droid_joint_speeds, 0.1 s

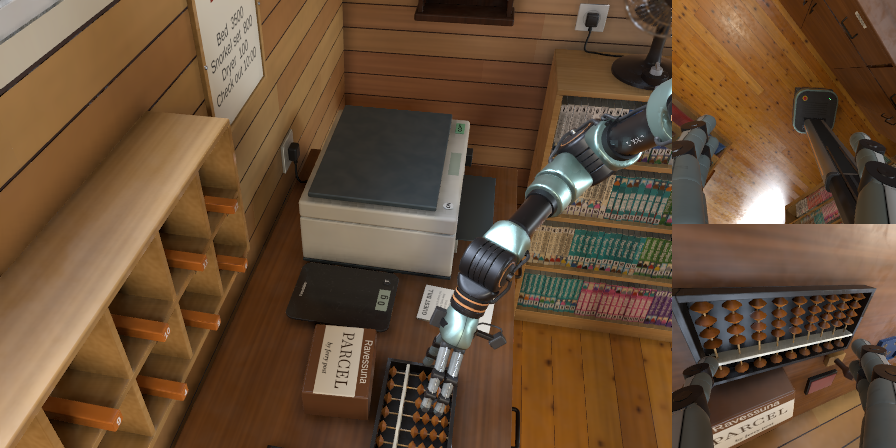R joints -26 42 114 -147 54 148, 413 -364 94, 49 8 -87, 55 74 38, 126, tips 0 -75 146, 12 74 147, -12 74 147. L joints 13 121 139 -59 76 -49, 314 326 462, 0 0 -100, 0 -100 0, 126, tips 0 75 145, 12 -74 147, -12 -74 147. Torso joints 897. Camera 886 135 1026, -39 -66 -65, -85 53 -3

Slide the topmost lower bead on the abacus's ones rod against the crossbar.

[0.14, -0.33, -0.29, -0.07, -0.04, -0.34, 0.00, 0.000, 0.000, 0.000, 0.000, 0.000, 0.000, 0.000, 0.000, 0.000, -0.01, 0.00, 0.00, 0.00, -0.01, 0.00, 0.00, 0.000, 0.000, 0.000, 0.000, 0.000, 0.000, 0.000, 0.000, 0.000, 0.001]
